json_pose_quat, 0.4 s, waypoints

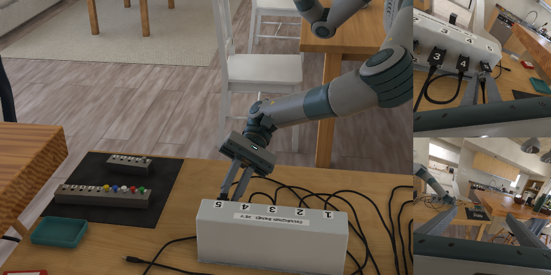R 566 -103 377, 32 95 -7, 94 -31 14, 128. L 523 734 67, 26 86 -43, 85 2 53, 17. Camera 372 1613 761, 18 -85 -50, -98 -19 -3
{"right": {"position": [0.566, -0.103, 0.377], "rotation": [0.359, -0.564, -0.467, -0.579], "gripper": 0.128}, "left": {"position": [0.523, 0.734, 0.067], "rotation": [0.170, -0.487, -0.692, -0.505], "gripper": 0.017}}

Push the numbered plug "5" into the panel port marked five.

{"right": {"position": [0.566, -0.104, 0.377]}, "left": {"position": [0.523, 0.742, 0.068], "rotation": [0.170, -0.487, -0.693, -0.505], "gripper": 0.000}}
